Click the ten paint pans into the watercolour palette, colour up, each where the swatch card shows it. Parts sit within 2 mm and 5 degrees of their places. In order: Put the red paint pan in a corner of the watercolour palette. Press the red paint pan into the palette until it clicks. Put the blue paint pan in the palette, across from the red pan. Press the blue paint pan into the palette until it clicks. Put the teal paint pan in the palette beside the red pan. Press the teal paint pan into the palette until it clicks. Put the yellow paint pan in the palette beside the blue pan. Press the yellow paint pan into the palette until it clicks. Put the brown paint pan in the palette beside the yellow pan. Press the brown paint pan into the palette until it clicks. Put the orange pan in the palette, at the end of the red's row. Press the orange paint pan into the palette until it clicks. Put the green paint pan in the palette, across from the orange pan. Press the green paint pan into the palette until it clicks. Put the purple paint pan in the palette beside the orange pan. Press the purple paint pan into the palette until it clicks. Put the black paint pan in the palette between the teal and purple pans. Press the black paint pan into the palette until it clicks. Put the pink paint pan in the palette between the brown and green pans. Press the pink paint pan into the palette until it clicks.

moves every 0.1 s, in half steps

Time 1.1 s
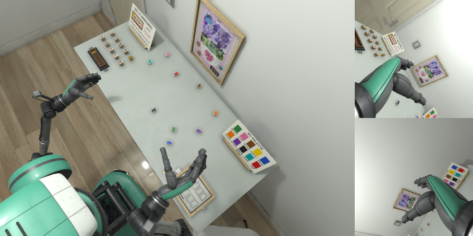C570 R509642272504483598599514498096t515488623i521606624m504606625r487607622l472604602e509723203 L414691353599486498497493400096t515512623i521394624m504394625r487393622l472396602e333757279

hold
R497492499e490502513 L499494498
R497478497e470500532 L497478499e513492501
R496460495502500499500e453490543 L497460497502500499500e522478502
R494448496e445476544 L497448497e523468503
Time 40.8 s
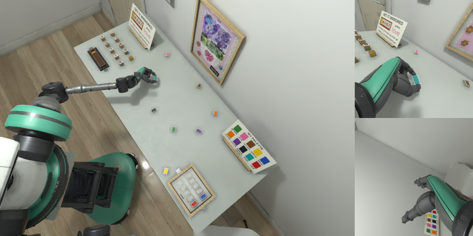C570 R491617213575483564566513426096t515488623i521606624m504606625r487607622l472604602e433707202 L475743395576565505507500400015t515475624i515435626m507455564r490459558l478459552e356717357

L532492389501522487500e493518479
L532496389499522487500e499518483
L535494390498522490500e508516488
L534496393499522492500e514516492
L533496391500520496500e521516493
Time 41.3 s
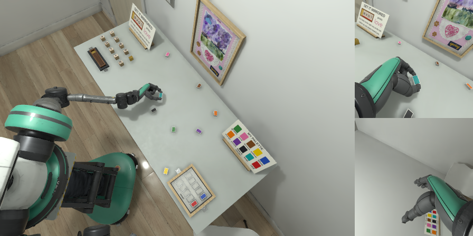C570 R491617213575483564566513426096t515488623i521606624m504606625r487607622l472604602e433707202 L484741366581557491489500401015t515475624i515435626m507455564r490459558l478459552e357721354

L535498390498520496500e529516497
L535496390499522498500e534516499
L535498390500522500500e539516499
L535498390500522500500e544518497
L535498390500522500500e550518495
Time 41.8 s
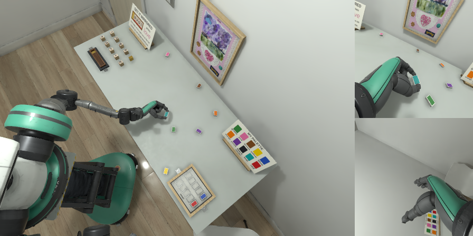C570 R491617213575483564566513426096t515488623i521606624m504606625r487607622l472604602e433707202 L492740338579557476471501404015t515475624i515435626m507455564r490459558l478459552e366726352

L533500391498522501500e552522489
L535500390498522501500e556522483
L535502392500520500500e560524477
L535500392501520502500e562524472
L535502390501522502500e562524468
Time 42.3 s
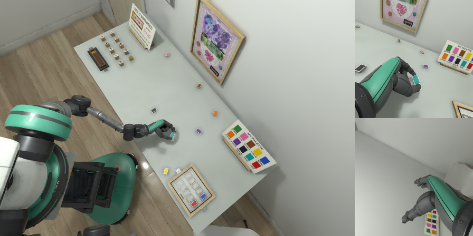C570 R491617213575483564566513426096t515488623i521606624m504606625r487607622l472604602e433707202 L501741310573557463455500411015t515475624i515435626m507455564r490459558l478459552e381732347

L535502390502522504500e565522462
L535504390502522506500e567518457
L537502390503522507500e571514451
L537502390506522508500e571512447
L535504390506520510500e571508442
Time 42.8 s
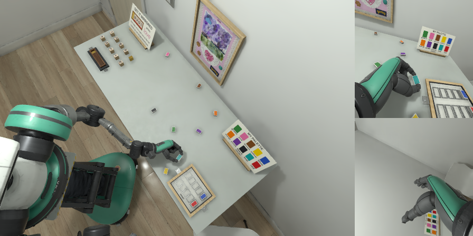C570 R491617213575483564566513426096t515488623i521606624m504606625r487607622l472604602e433707202 L510742281562563453439501421015t515475624i515435626m507455564r490459558l478459552e398737336

L535504390509520511500e572502438
L536504388509520511500e570496434
L536508388509522511500e569490432
L535510390508522510500e563486433
L534512395508520508500e557484433
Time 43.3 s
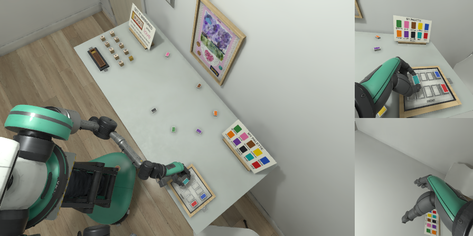C570 R491617213575483564566513426096t515488623i521606624m504606625r487607622l472604602e433707202 L518744253547572448426500433015t515475624i515435626m507455564r490459558l478459552e416735319

L530514405504518505500e552478448
L525516418503516503500e551472472
L518518443501512502500e544470491
L510518468e528480499
L505514487e512490502
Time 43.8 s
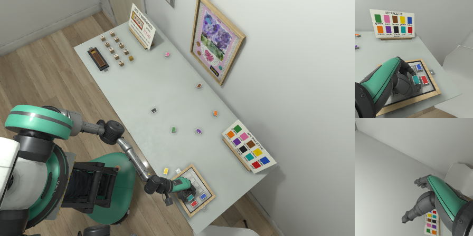C570 R491617213575483564566513426096t515488623i521606624m504606625r487607622l472604602e433707202 L523749237540574446419500441015t515475624i515435626m507455564r490459558l478459552e427729311

hold
hold
L500500500
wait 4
L500502500
L500504500
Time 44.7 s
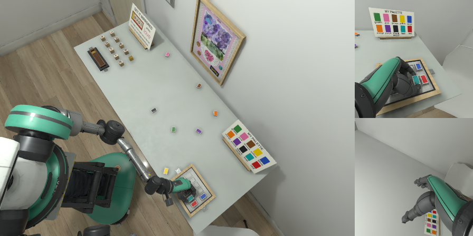C570 R491617213575483564566513426096t515488623i521606624m504606625r487607622l472604602e433707202 L523749237540574446419500441015t515475624i515435626m507455564r490459558l478459552e428729311

L500508500
L500510500
L500512500
L500508500
L500504500
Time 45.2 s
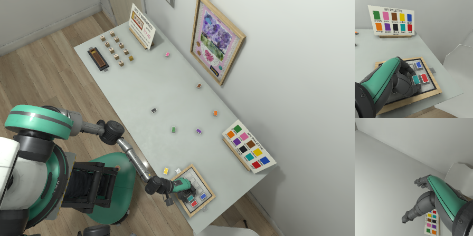C570 R491617213575483564566513426096t515488623i521606624m504606625r487607622l472604602e433707202 L523751237540574445419500441015t515475624i515435626m507455564r490459558l478459552e427729311

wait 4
Lt500496499i501504499
Lt499500500i500501500
Lt500501500i500499500
Lt500501500i500498500
Lt500502500i500498500
Lt500503500i500497500
Lt500506500i500491500m500501504r500500502l500501502
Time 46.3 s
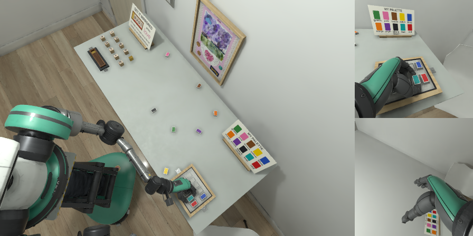C570 R491617213575483564566513426096t515488623i521606624m504606625r487607622l472604602e433707202 L523752237540574446419500441020t516479624i515431626m507455565r490459558l478459552e427729311

Li500490500m500500506r500501504l501502503
Li500491499m500500506l500501505
Lt499500500m500501505
L500492500i499500500m500501504r500500502l500500503
L500480500t500498500i500501501r500500504l501500503
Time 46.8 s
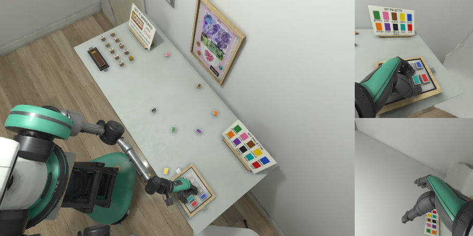C570 R491617213575483564566513426096t515488623i521606624m504606625r487607622l472604602e433707202 L523751237540574446419500441028t515482624i515422625m507457573r490460563l478461558e427729311

L497470499t501491499i501507500l501500501
L495470498498500501500t501480496i502518497m500500497r500500499l500500498
L489474494496500506500t500498500i500503500m499500500r500500501l500501500
L479482485492500512500t499508501i499494501l500500501e507494501
L475492480489500515500m500500502e512488508
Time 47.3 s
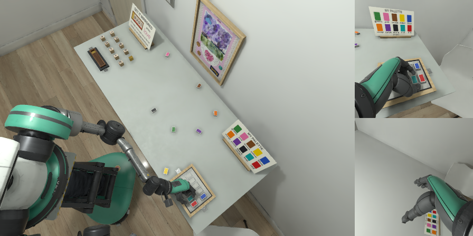C570 R491617213575483564566513426096t515488623i521606624m504606625r487607622l472604602e433707202 L520745234536574443420493441020t515477624i515427625m506457574r490460566l479461559e428729311

L476502484489500515500e511490511
L485510491490502513500i500499500
L492520497
L500526500499500503500
L501532502
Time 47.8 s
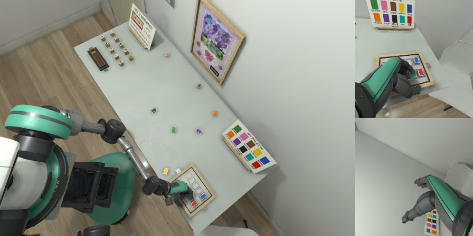C570 R491617213575483564566513426096t515488623i521606624m504606625r487607622l472604602e433707202 L518748233531573439420485442024t515481624i516427625m506457574r490460566l479461560e429728312

L500538500
L500544500
L500544500i497495501
Li497493501
Li496491502
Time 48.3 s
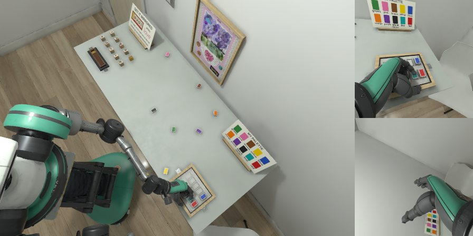C570 R490617213575483564566513426096t515488623i521606624m504606625r487607622l472604602e433707202 L518749234534571438420487442022t515481624i518431624m506457574r490460566l479461560e428729312

Li495490502
Li495489502
L498538494i494488502
L498526496i494487502
L498510496i493486502
L496488502501496508500i492487501
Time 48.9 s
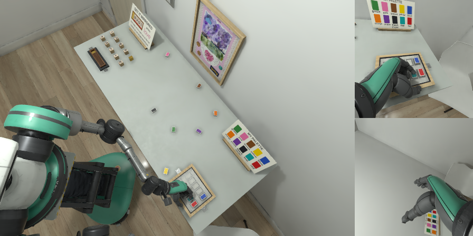C570 R491617213575483564566513426096t515488623i521606624m504606625r487607622l472604602e433707202 L517748233532572439420487442024t515481624i515426626m506457574r490460566l479461560e428729312

L491466510500490504500i492488500e505496502
L480458525494480496500i495491499e490504513
L466458538490472487500i500504499e474514521
L455474549491468484500i502509499
L451482555496466484500
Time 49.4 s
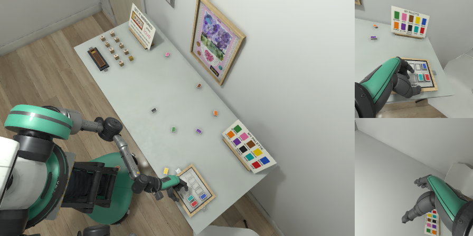C570 R491617213575483564566513426096t515488623i521606624m504606625r487607622l472604602e433707202 L511739242549566444433488427026t515481624i514422625m506457574r490460566l479461560e424731316

L449492560502464488500i502504500
L446498563505462491500i501502500
L444506564507462497500
L446510563512462504500e476512505
L454516556515466509500e487508499
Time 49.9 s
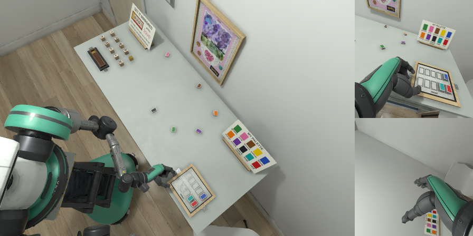C570 R491617213575483564566513426096t515488623i521606624m504606625r487607622l472604602e433707202 L498740258566567466458496409025t515481624i515425625m506457574r490460566l479461560e415736319

L461520547515470515500e492506492
L470524536512476514500e494506490
L477524529509480511500e494504490
L485526517505486507500e492504492
L492522508503490503500
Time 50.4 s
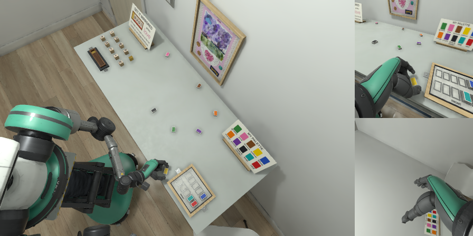C570 R491617213575483564566513426096t515488623i521606624m504606625r487607622l472604602e433707202 L492746266564575483475500403025t515481624i515425625m506457574r490460566l479461560e413737318

L497514503
hold
hold
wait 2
L499504503
L500510504
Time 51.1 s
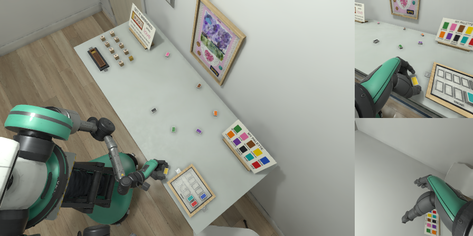C570 R491617213575483564566513426096t515488623i521606624m504606625r487607622l472604602e433707202 L492748267564575485476500403025t515481624i515425625m506457574r490460566l479461560e412737318

L499516507
L500518504
L499516503
L500514500
hold
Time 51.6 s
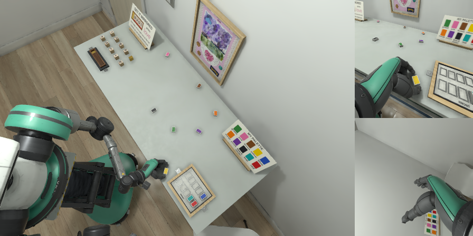C570 R491617213575483564566513426096t515488623i521606624m504606625r487607622l472604602e433707202 L492751268564575485476500403025t515481624i515425625m506457574r490460566l479461560e410738319

hold
hold
L500502500t500498500i500503500
L500504500t500496500i500505500
Lt500496500i500505500
Lt500496500i500505500
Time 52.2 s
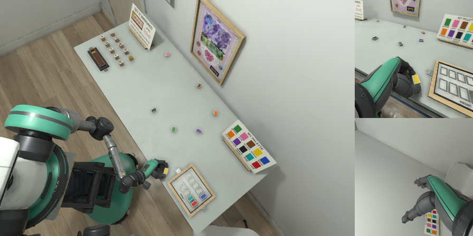C570 R491617213575483564566513426096t515488623i521606624m504606625r487607622l472604602e433707202 L492753268564575485476500403020t515478624i515429625m506457574r490460566l479461560e410738319

Lt500496500i500505500
Lt500496500i500505500
Lt500496500i500505500
Lt500497499i500504499
Lt500494499i501507498m500500497r500500497l500500497
L500494500l501500497
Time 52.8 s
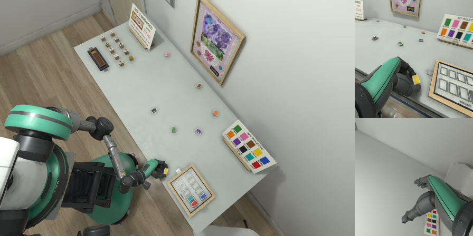C570 R491617213575483564566513426096t515488623i521606624m504606625r487607622l472604602e433707202 L492753268564575485476500403015t515475624i515434625m506457573r490460565l479461559e410738319

L502482499500502500500t501491498i501508498m500500497r500500497
L508470494499508498500m500500497r500500497l501499498
L518462491498514494500m500500497l500500498
L529462486495520489500t501492498m500500497r500500497l500500498e518488518
L538466482494522481500m500500497r500500497l500500498
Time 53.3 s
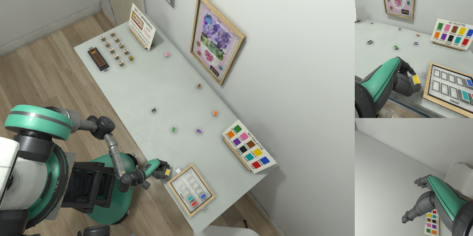C570 R491617213575483564566513426096t515488623i521606624m504606625r487607622l472604602e433707202 L495745266565572478468500405014t515475624i515434625m507457568r491460561l479460555e413737320

L551474477492524480500
L565478469492530482500t500492499m500499498r499499498l500499498
L578482463493534488500
L587490460498538494500e543474504
L589498459501538502500m500500499r500498499l500499500e551468498
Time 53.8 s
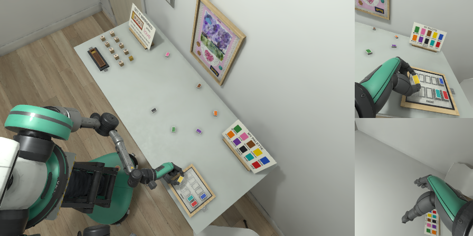C570 R491617213575483564566513426096t515488623i521606624m504606625r487607622l472604602e433707202 L512740257565563457445500417015t515475625i515434625m507456565r490459558l479459552e419733323

L586504458505536507500e556466488
L579510461509532511500e554466478
L568514465512528514500e552464474
L553518472514526514500
L543524478513522510500
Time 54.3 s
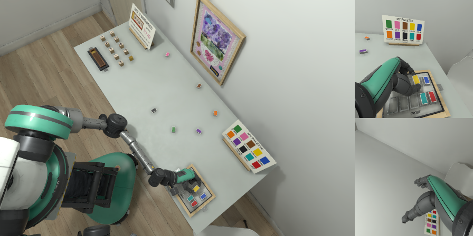C570 R491617213575483564566513426096t515488623i521606624m504606625r487607622l472604602e433707202 L530744247546572448424500435015t515475625i515434625m507456564r490457557l478458552e432724318

L531528485508516508500
L518526492503510503500
L507518497
L499508498500502500500
hold
